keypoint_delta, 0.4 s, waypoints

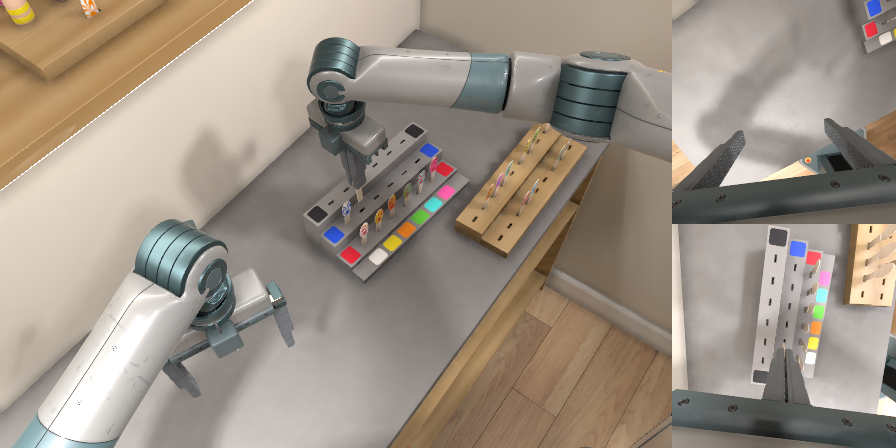R -29 802 645, 6 100 6, 71 0 -71, 1. L -190 739 293, 0 100 0, 88 0 48, 128. Base. Camera 952, -7 82 57, 100 8 0

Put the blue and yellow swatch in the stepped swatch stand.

R502518499503500497496500503 L500500500 B500500500
